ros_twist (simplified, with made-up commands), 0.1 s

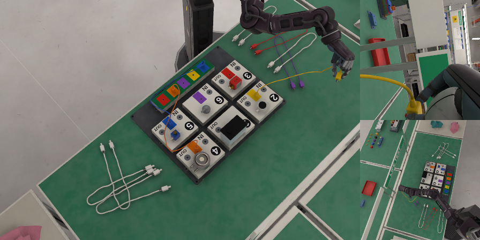R 203 -772 366, -27 -58 -77, 73 -64 23, 4, tips 13 28 104, 13 52 105, 5 38 52, -9 36 47, -18 35 43. Base. Camera -414 -1358 1486, 5 44 -90, 98 -21 -5

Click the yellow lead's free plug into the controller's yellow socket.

twist: {linear: {x: 0.000, y: 0.007, z: 0.005}, angular: {x: 0.00, y: 0.00, z: 0.00}}
gripper: {position: 0.000}
thumb: {thumb_x: 0.000, thumb_y: 0.000, thumb_z: 0.000}
index: {index_x: 0.000, index_y: 0.000, index_z: 0.000}
middle: {middle_x: 0.000, middle_y: 0.000, middle_z: 0.000}
ring: {ring_x: 0.000, ring_y: 0.000, ring_z: 0.000}
little: {little_x: 0.000, little_y: 0.000, little_z: 0.000}
cmd_vel: {linear: {x: 0.022, y: 0.158}, angular: {z: -0.23}}
